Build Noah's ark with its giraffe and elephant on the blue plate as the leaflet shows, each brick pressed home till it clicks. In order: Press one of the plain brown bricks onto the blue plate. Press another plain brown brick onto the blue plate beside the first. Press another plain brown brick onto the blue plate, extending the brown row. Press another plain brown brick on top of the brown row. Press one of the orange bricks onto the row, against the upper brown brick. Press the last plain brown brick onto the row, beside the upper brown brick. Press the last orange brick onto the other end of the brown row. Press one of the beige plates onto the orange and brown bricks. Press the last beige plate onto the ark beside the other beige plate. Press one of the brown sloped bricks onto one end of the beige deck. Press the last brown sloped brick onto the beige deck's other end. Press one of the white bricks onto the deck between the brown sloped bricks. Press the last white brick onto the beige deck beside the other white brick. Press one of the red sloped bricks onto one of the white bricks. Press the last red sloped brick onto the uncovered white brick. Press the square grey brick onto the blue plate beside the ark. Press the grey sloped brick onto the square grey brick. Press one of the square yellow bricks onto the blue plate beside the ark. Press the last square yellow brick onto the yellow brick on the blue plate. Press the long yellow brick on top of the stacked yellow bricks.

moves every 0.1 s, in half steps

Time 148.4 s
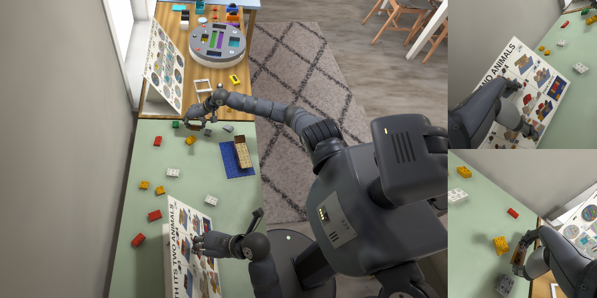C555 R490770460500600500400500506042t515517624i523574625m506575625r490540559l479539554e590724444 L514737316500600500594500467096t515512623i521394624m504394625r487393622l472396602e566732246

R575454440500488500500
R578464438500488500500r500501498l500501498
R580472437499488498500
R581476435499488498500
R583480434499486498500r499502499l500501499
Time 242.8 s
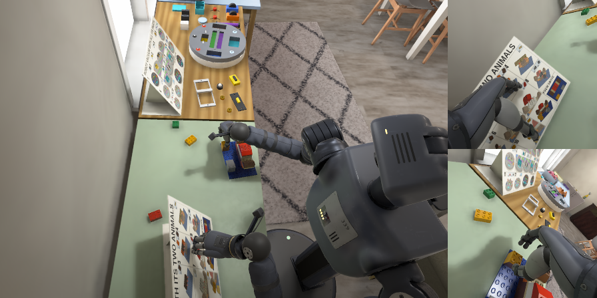C555 R521767444500600501470499596043t515518624i524576625m507575625r490540563l478540558e605745416 L514737316500600500594500467096t515512623i521394624m504394625r487393622l472396602e566732246

R429456516500470500500r500500502l501500501
R418474521500466500500r500500502e442480550
R413490522500464500500r500500502e444478545
R413502522498464501500l500499501e448478537
R416516519498466501500e452480530
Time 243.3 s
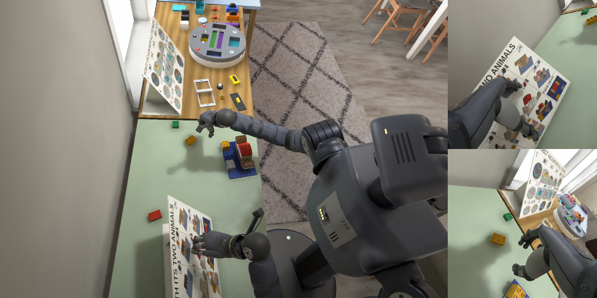C555 R499761449500600500443500582043t515518624i524576625m507575625r490540566l479540559e590740427 L514737316500600500594500467096t515512623i521394624m504394625r487393622l472396602e566732246

R421528518498468501500
R439540515500472500500
R458546510501480502500
R480544504500490503500
R493534501
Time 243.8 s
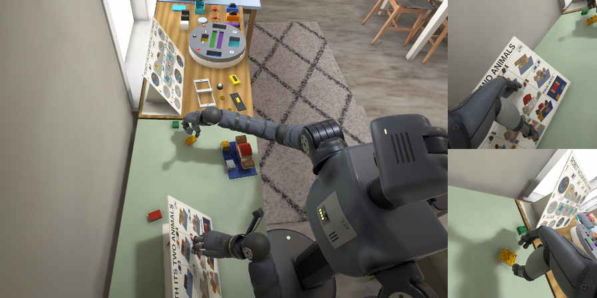C555 R485771453500600500427500568043t515518624i524576625m507576625r490540566l478539560e582737431 L514737316500600500594500467096t515512623i521394624m504394625r487393622l472396602e566732246

R499520498
R499506498500500500500
R500500500
hold
hold
hold
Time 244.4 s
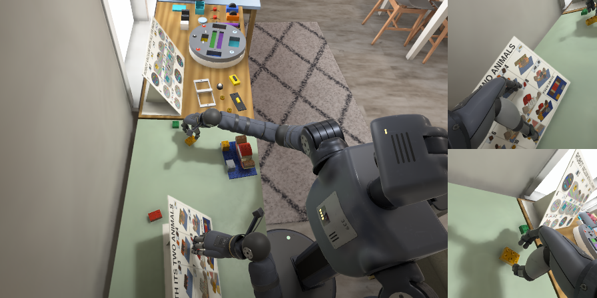C555 R485773452500600500427500568043t515518624i524576625m507576625r490540566l478539560e582738430 L514737316500600500594500467096t515512623i521394624m504394625r487393622l472396602e566732246

R502512499
R504524499
R504532499500502500500
R502532499
R500526500
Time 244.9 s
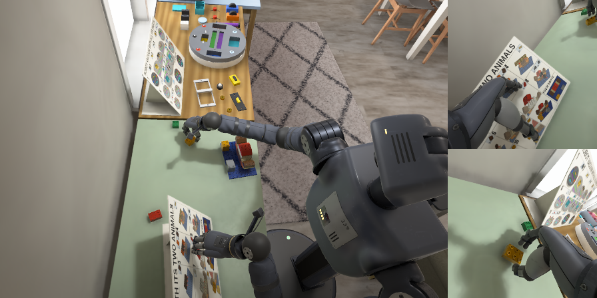C555 R485778452500600500427500569043t515518624i524576625m507576625r490540566l478539560e583739428 L514737316500600500594500467096t515512623i521394624m504394625r487393622l472396602e566732246

R500518500t500504500i500496500m499496500
R500510500t500505500
R500506500i500496500m500496500
Rt500504500i500496500m500496500
Rt500503500i500496500m500496500
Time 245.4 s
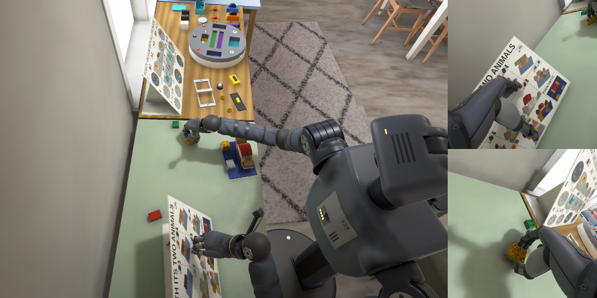C555 R485782452500600500427500569034t515522624i524572625m506571625r490540566l478539560e583740427 L514737316500600500594500467096t515512623i521394624m504394625r487393622l472396602e566732246

Rt500503500i500496500m500496500
Rt500503500i500496500m500496500
Rt500499500i500496500m500501500
Rt501506499i499498499m500498499
Rt501513497i499496499m500495498r500500497l501500497
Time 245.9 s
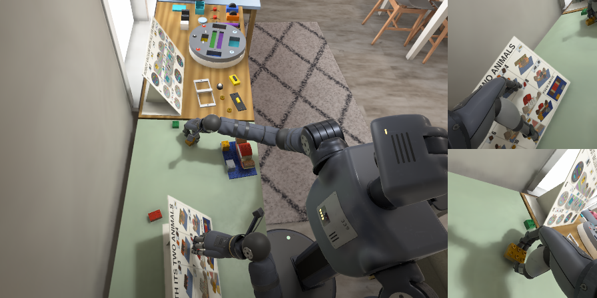C555 R485782452500600500427500569029t515523624i524567625m506568625r490540566l478539560e583740427 L514737316500600500594500467096t515512623i521394624m504394625r487393622l472396602e566732246

Rt502520495i499493498m500491497
R502496499r500500497
R510474497500498500500i499490497m499491497r500500497l501501497
R523454493500494500500r500500497
R540448492500476500500i499491498
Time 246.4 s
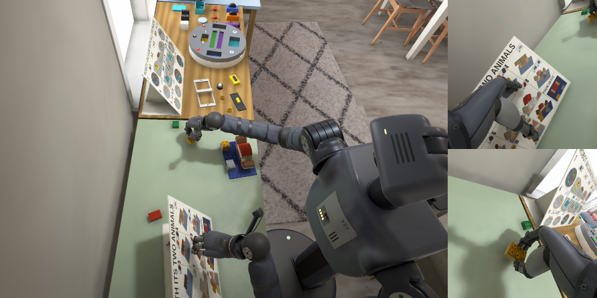C555 R488776451500600500425500566026t515526624i524567625m506567625r490540561l479540555e586739428 L514737316500600500594500467096t515512623i521394624m504394625r487393622l472396602e566732246

R553452488500456500500r500500497l500500498
R562460486500444500500
R564470485500442500500
R562476483499442498500r500501498l500501498
R562478483499442498500
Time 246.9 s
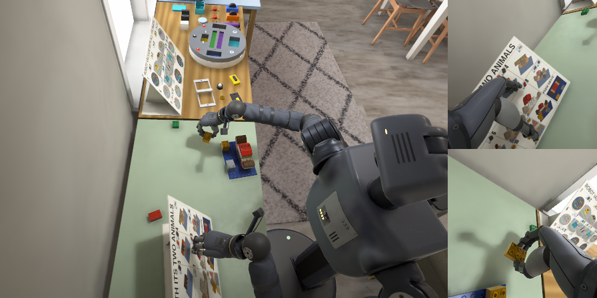C555 R503767448500600500403500526026t515526624i524567625m506567625r491540558l479540553e606728438 L514737316500600500594500467096t515512623i521394624m504394625r487393622l472396602e566732246

R564482485497444500500
R566486485497446500500t501517495r499501499l500501499
R566496485499452498500
R561506485500462500500e546496479
R543518489500478500500r500502499e529518470
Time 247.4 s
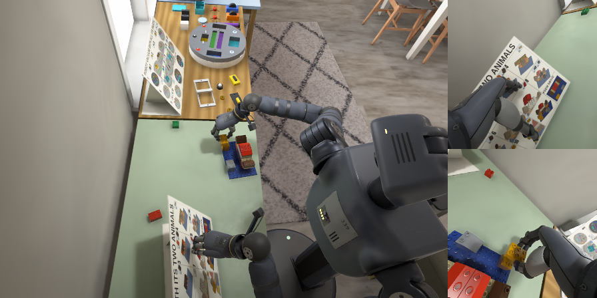C555 R521765444500600500402500478026t515526624i524567625m506567625r490542556l478541551e621718440 L514737316500600500594500467096t515512623i521394624m504394625r487393622l472396602e566732246

R523524493
R509518498
hold
hold
hold
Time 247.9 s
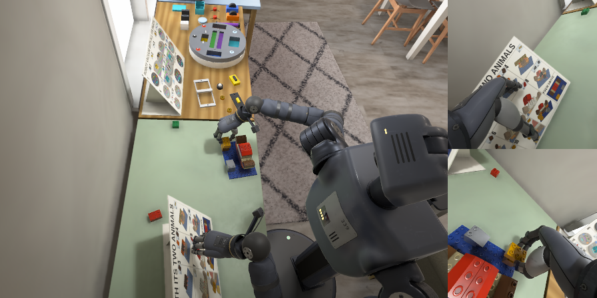C555 R523768443501600500403501477026t515526624i524567625m506567625r490543556l478542551e623720437 L514737316500600500594500467096t515512623i521394624m504394625r487393622l472396602e566732246

R500502500497498500500
R500506500
R500508500497498500500
R500508500
R500506500
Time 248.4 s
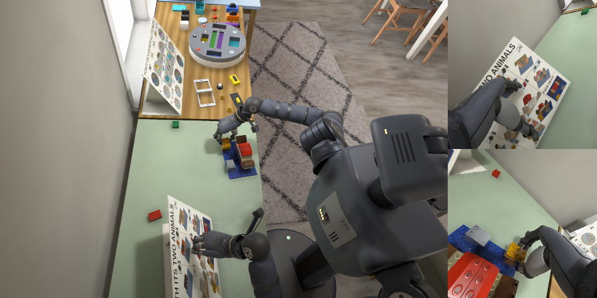C555 R523770443501600498403500476026t515526624i524567625m506567625r490543556l478542551e623720437 L514737316500600500594500467096t515512623i521394624m504394625r487393622l472396602e566732246

R502506499
hold
hold
R501508502t501521494i498489497m500490497
R501514502t502529490i498485495m500486495
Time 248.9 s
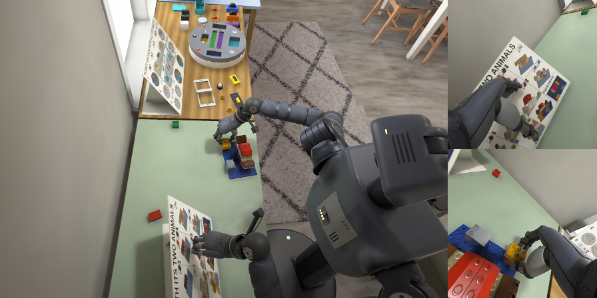C555 R523770443501600498403500476026t515526624i524567625m506567625r490543556l478542551e623720437 L514737316500600500594500467096t515512623i521394624m504394625r487393622l472396602e566732246

R502520499t503530489m500485494
R502522499t503531489i498484495
R501522502
R501524502
hold
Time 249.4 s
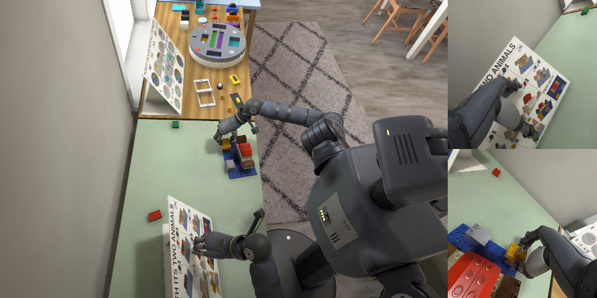C555 R523772443500600498403499476025t514525624i523566625m507566624r490543556l478542551e623721436 L515737316500600500594500467096t515512623i521394624m504394625r487393622l472396602e566732246

hold
R501516502
R503508500t503525492i499489497m499490497
R503504500t501509498i500496499m500496499
R501502502t500499500i500501500m500501500
R503500500t500498500i500502500m500502500
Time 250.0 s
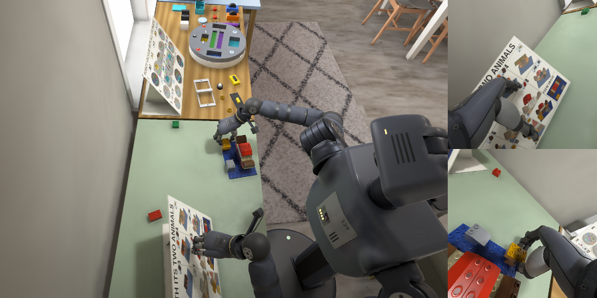C555 R523771443501600498403500476028t515524624i524567625m507567624r490543556l478542551e623721437 L514737316500600500594500467096t515512623i521394624m504394625r487393622l472396602e566732246

R503498500t500497500i500503500m500503500
Rt500496500i500504500m500503500
R500498500t500494500i500507500m500507500r500498504l500500503
Rt500496500m500506501r500499504l500499503
Rr500498507l501498506
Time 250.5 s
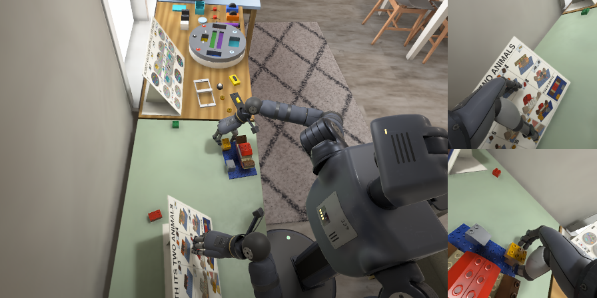C555 R523771443501600498403500476041t514518624i524574625m506574624r490542559l478541553e623721437 L514737316500600500594500467096t515512623i521394624m504394625r487393622l472396602e566732246

R498496501t501500500r500500504l500499504
R495478504r500500504l500500503
R491456511t501496500i500504500m500504500r500500502l500500502
R478436524t500489500i500511500m500512500r500500502
R466426537m500511500
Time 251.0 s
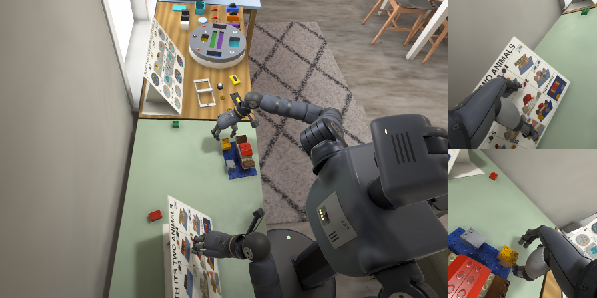C555 R521763446501600498403500476050t515514624i524580625m507580625r490541564l478540558e621718440 L514737316500600500594500467096t515512623i521394624m504394625r487393622l472396602e566732247

R457428545r500499501l500500501
R455434546r500499501
R460444542
R466456534r500500501l501499501
R474468525
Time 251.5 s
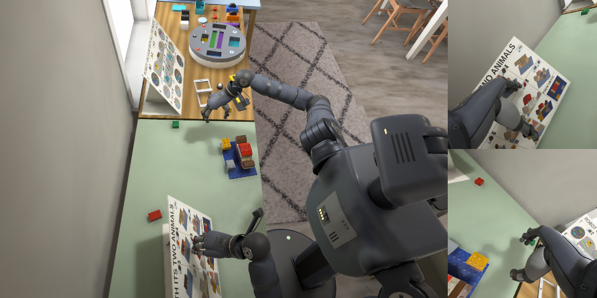C555 R510746457501600498403500476065t515507624i524586625m507587625r490540566l478540559e608712449 L514737316500600500594500467096t515512623i521394624m504394625r487393622l472396602e566732246

R482478518
R492488509
hold
hold
R500500500
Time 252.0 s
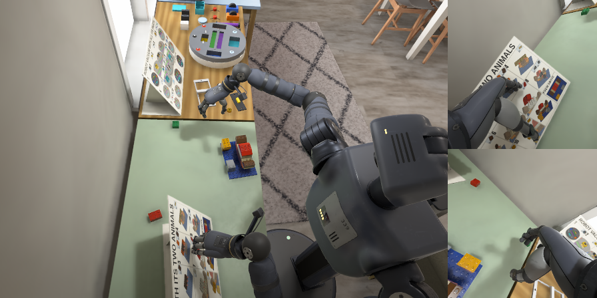C555 R508743459501600498403500476065t515507624i524586625m507587625r490540566l479539560e605710451 L514737316500600500594500467096t515512623i521394624m504394625r487393622l472396602e566732246

hold
hold
hold
hold
hold
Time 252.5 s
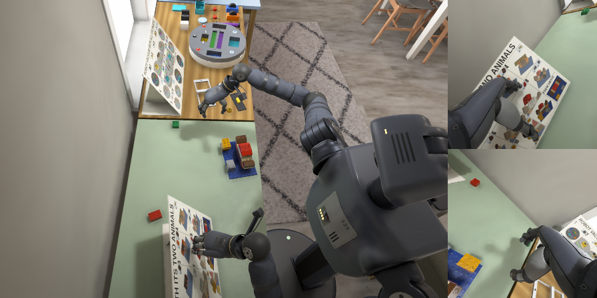C555 R508743459501600498403500476065t515507624i524586625m507587625r490540566l479539560e605710451 L514737316500600500594500467096t515512623i521394624m504394625r487393622l472396602e566732246

done
